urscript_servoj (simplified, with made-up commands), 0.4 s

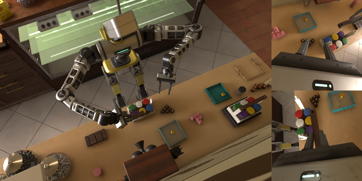R joints 84 47 -81 87 -61 70 -56, 498 -121 144, -1 65 -76, 100 2 0, 21. L joints 100 64 -93 131 -110 55 41, 446 138 187, 58 -40 -71, -57 -82 0, 50. Torso joints 426. Base. Camera 852 -161 1165, -45 13 -89, 39 92 -7
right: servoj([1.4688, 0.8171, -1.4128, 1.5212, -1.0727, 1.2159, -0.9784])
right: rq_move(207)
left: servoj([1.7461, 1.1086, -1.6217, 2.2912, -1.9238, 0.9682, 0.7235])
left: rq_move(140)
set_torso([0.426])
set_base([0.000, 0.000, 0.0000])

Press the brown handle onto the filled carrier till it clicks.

right: servoj([1.5420, 0.7976, -1.4192, 1.8105, -1.1563, 1.1095, -0.6407])
right: rq_move(232)
